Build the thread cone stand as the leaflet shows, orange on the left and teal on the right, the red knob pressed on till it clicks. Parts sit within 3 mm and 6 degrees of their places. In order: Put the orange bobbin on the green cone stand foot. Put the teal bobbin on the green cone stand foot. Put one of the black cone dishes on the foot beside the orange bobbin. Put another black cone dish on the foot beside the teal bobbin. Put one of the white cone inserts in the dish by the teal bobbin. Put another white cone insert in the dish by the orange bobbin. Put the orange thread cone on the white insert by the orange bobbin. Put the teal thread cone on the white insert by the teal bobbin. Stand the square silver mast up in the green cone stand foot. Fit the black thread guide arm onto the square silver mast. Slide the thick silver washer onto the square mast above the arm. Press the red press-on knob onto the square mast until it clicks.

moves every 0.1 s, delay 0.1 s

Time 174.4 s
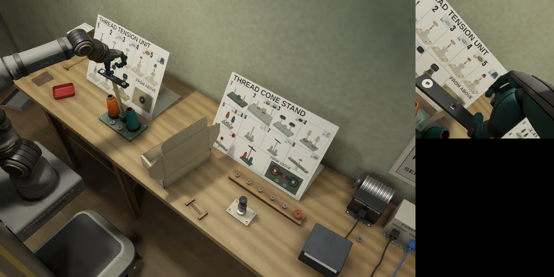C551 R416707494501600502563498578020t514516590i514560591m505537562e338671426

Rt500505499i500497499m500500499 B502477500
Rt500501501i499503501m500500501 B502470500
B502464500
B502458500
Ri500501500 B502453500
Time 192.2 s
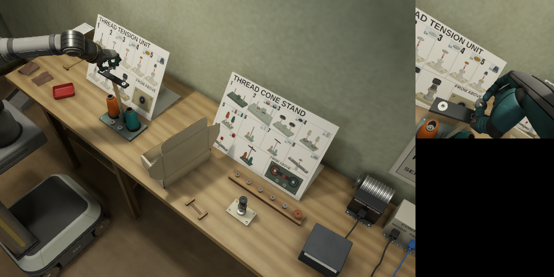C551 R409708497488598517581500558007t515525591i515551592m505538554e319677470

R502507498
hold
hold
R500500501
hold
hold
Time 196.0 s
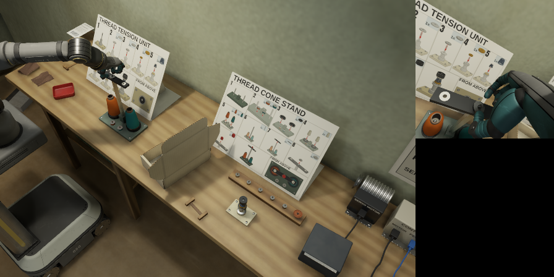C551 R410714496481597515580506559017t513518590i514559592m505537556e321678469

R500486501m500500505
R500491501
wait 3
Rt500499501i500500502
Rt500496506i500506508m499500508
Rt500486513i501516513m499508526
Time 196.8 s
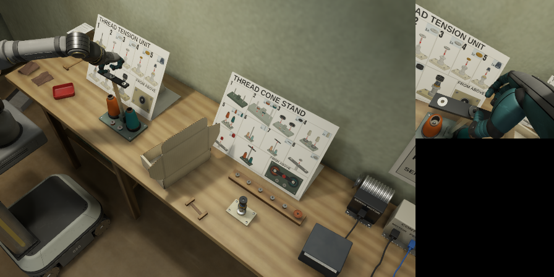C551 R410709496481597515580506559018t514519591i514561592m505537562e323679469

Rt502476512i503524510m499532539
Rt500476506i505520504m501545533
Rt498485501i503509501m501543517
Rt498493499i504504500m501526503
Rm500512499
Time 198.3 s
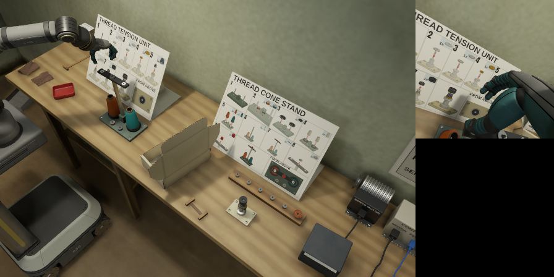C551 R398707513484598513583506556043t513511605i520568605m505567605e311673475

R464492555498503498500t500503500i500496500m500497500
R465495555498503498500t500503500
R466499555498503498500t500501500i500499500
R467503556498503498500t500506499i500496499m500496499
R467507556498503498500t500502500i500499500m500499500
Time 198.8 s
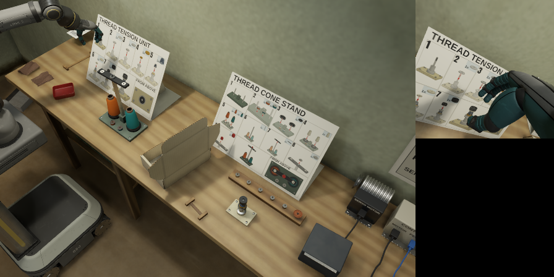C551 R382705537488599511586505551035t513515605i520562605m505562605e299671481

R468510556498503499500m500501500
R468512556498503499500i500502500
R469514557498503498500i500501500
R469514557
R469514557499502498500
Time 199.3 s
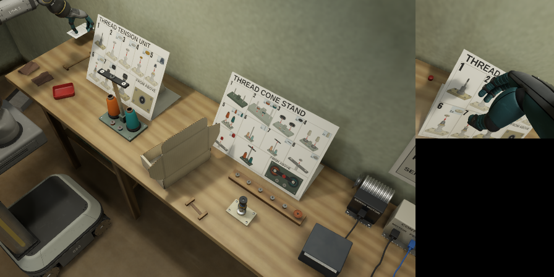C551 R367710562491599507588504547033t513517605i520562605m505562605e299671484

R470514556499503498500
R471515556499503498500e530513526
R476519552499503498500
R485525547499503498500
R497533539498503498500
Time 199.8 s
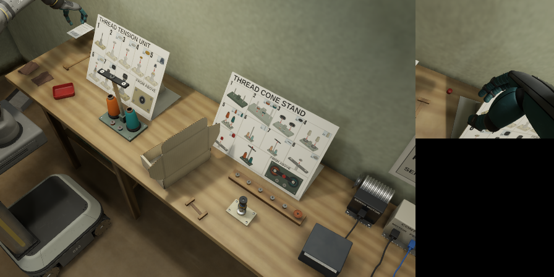C551 R354717586494600505590503543033t513517605i520562605m505562605e310675494

R510541532498503498500
R521548526
R527552522499502498500
R529555520499502498500
R530555519499503498500
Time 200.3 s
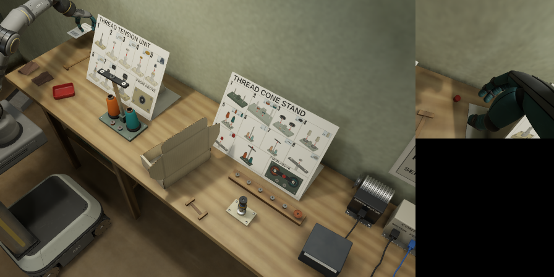C551 R360737600497600502592502540033t513517605i520562605m505562605e319685508

R530554519499502498500
R529550518499502498500
R525544515499502498500
R520534512
R514523508500501499500
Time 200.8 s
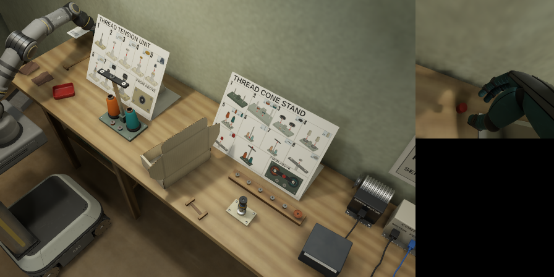C551 R372759608499600500593501536033t513517605i520562605m505562605e325700521

R508512504
hold
hold
hold
hold
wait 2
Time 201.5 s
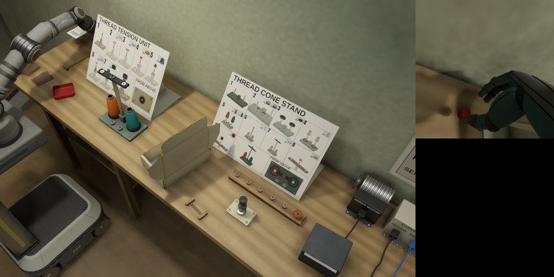C551 R375764609500600500593500536033t513517605i520562605m505562605e326706524

R501499499
hold
hold
R500500499
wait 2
R500503499
R500508499
R500515499e504505500
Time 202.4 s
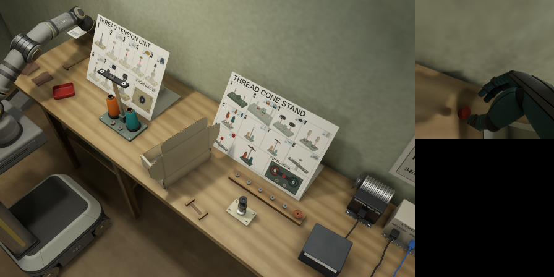C551 R375764609500600500593500536033t513517605i520562605m505562605e326706524

R500519499e505506500
R500520499
R500518499
R500514500
R500510500t500503500i500498500m500498500
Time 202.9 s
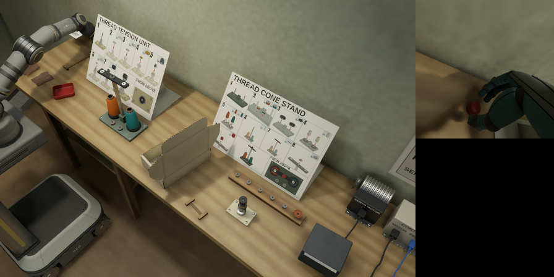C551 R375772609500600500593500536033t513517605i520562605m505562605e327708524

R500505500t500506500i500495500m500495500
R500502499
Rt500505500i500495500m500495500
Rt500505500i500495500m500495500
Ri500495500m500495500
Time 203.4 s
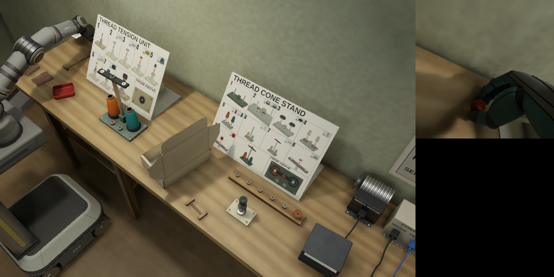C551 R374775609500600500593500536021t513523605i520556605m505557605e327709524

Rt499504500i500495500m500495500
Ri500497500m500495500
Rt500500499i500501500m500495500
Rt501504499i500498500m500499500
Rt501510497i499495498m500498498
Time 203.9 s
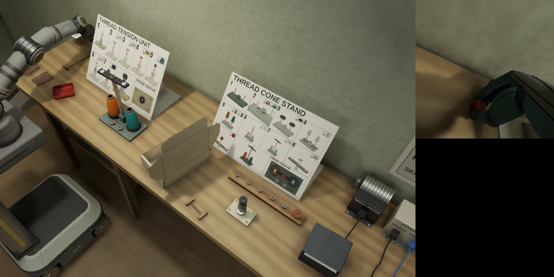C551 R374774609500600500593500536015t513524605i520553606m505551606e327709524

R500496500t501512497i499494498m500497498
R500490499
R496481496
R492474492m500496498
R485466487
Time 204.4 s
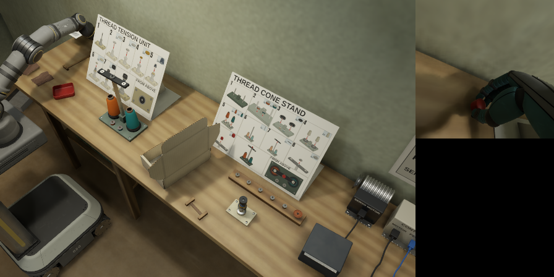C551 R374771608500600500593500536012t513527604i520552605m505551605e327707524

R478461482
R472456477t501511497
R469454474t501512496i499493498m500496498
R467453473t501513496m500495498
R467454472e479466468
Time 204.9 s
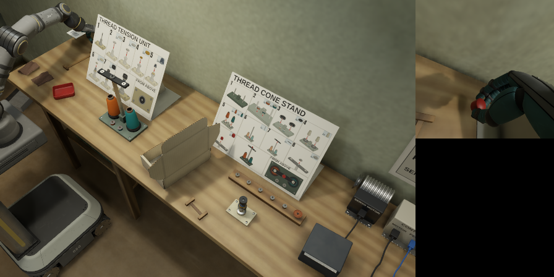C551 R363753600500600501593500536012t513527604i520552605m505551605e322691514

R468455471e478469467
R472456469
R483459466
R494464462
R510469458
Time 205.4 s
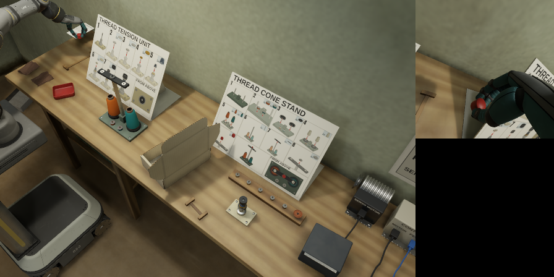C551 R351733586500600501593499536012t513527604i520553605m505551605e311677499

R522473454
R530476452
R533477450
R534477450
R535477450
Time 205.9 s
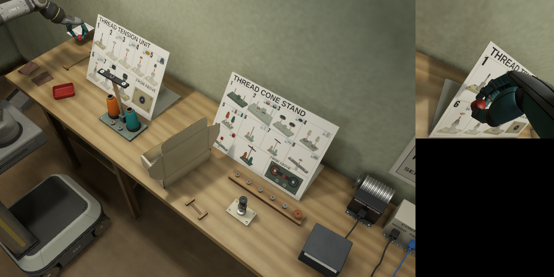C551 R362722565500600500593500536012t513527604i520553605m505551605e299671487

R534478450
R534479450
R534479450
R535479450
R535481450
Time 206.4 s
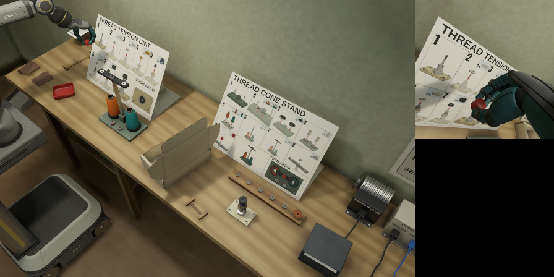C551 R377712544500600500593500536012t513527604i520553605m505551605e293670482

R535484449
R535488448
R535490447
R535492447
R536493447
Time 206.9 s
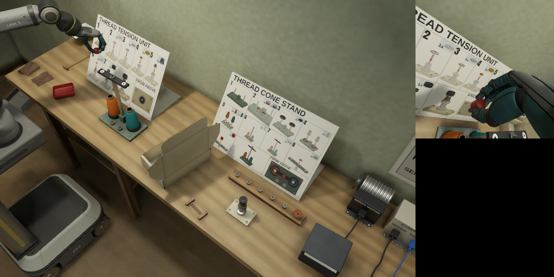C551 R392706521500600500593500536012t513527604i520553605m505551605e296670481

R535495449
R533497452
R528500459
R522503467
R514506479
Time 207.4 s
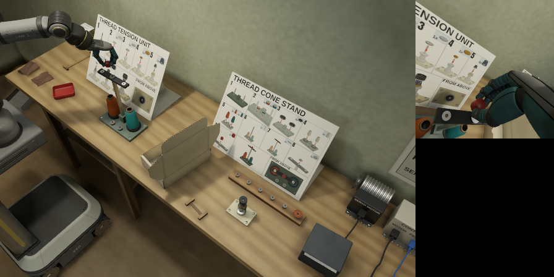C551 R407704500500600500593500536012t513527604i520553605m505551605e307672478

R507508489
R503506496
hold
hold
hold
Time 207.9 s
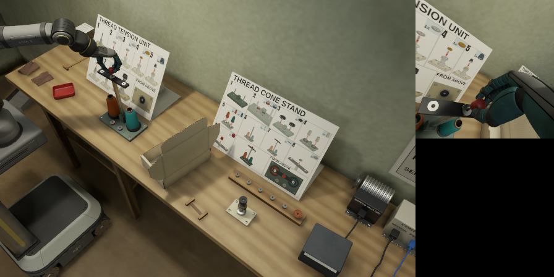C551 R410707495500600500593500536012t513527604i520553605m505551605e309673477

hold
hold
R500500501
R500500502
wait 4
R500502500501500500500
R500503500502500500500
R500504499503500500500
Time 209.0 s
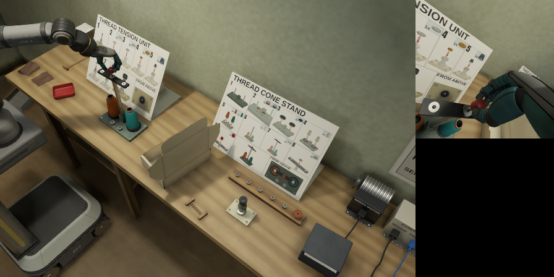C551 R410707496500600500593500536012t513527604i520553605m505551605e309673477

R500504500503500500500
R500504500
R500505500
R500506500
R500506500
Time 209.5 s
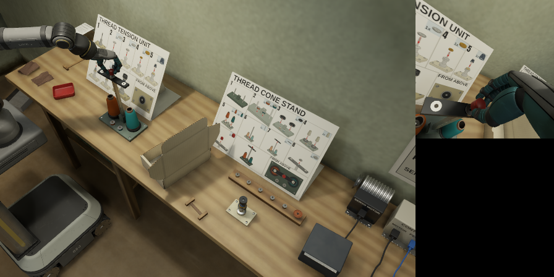C551 R409709496500600504593499536012t513527604i520553605m505551605e309672477

R500506500
R500506500
R500505500
R501504501
R501504501
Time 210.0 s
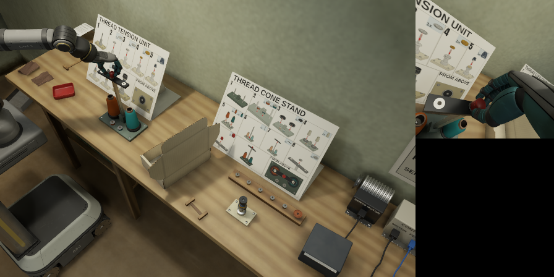C551 R409711495500600504593499536012t513527604i520553605m505551605e308672477

R501505501
hold
R500504500
hold
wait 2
R501503501t501507498i499496499m500497499
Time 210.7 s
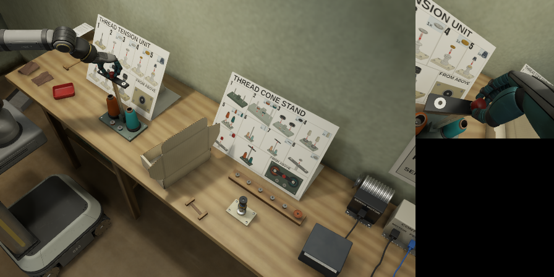C551 R409712496500600504593498536012t513527604i520552605m505551604e308672477

Rt500501500i500499500m500499500
Rt500499500i500501500m500501500
R501502500t500499500i500502500m500502500
R500498499t500498500i500502500m500503500
R498492498t500501500i500499500m500500499
R494486493t500496500i500504500m500504500
R490483487t500490500i500510500m500510501
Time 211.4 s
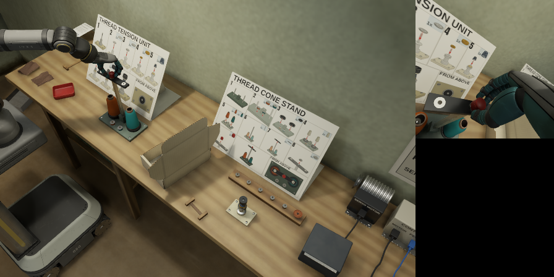C551 R409712495500600504593499536016t513525604i521555606m505553604e308672477

R484481479t500484500i499516500m500516501
R478481473t500486500m500514501
R475483470m500508500
R475485471
R479489475t500499500
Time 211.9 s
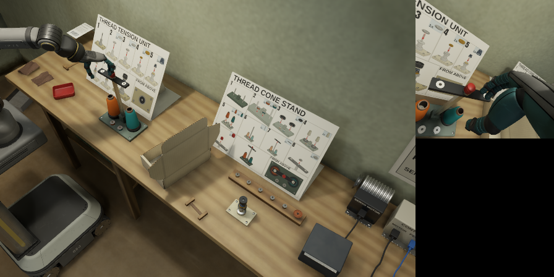C551 R402704486500600504593498536048t512509605i520570606m506570605e301671476

R484492482
R491495489
hold
hold
hold
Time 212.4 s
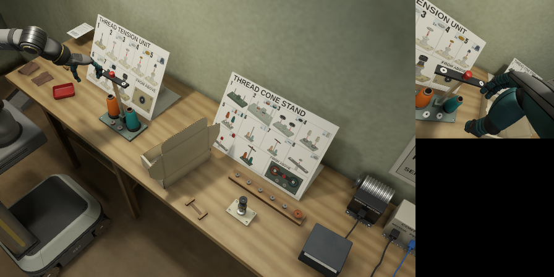C551 R395700478500600504593498536050t512508605i520571606m506570605e296670477

hold
hold
hold
hold
hold
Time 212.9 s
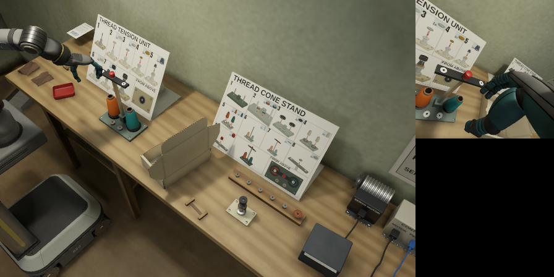C551 R395700478500600504593499536050t512508605i520571606m506570605e296670477

hold
hold
hold
hold
hold
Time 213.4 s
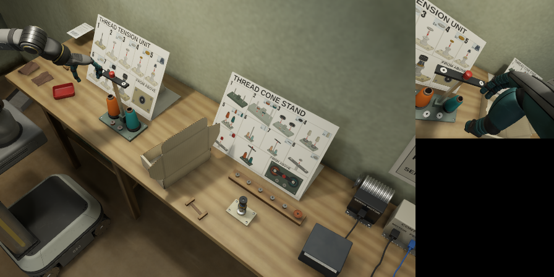C551 R395700478500600504593499536050t512508605i520571606m506570605e296670477

done
